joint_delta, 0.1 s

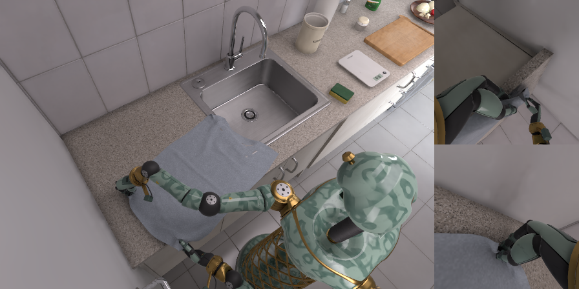R joints 99 20 -92 52 -73 62 141, 457 -531 923, 4 -2 -100, 79 -62 4, 0, tips 12 31 105, 18 39 104, 4 38 105. L joints 62 -10 95 70 25 9 37, 398 -272 934, 24 -84 49, -14 47 87, 0, tips 13 -33 105, 18 -42 105, 4 -36 104. Torso joints 609. Camera 453 -81 1867, -35 -39 -85, -80 60 5

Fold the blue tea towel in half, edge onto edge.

R496500503500503496498500t506537477i496477485m501487491 L500500500500500500500500t505463477i496526484m501510493
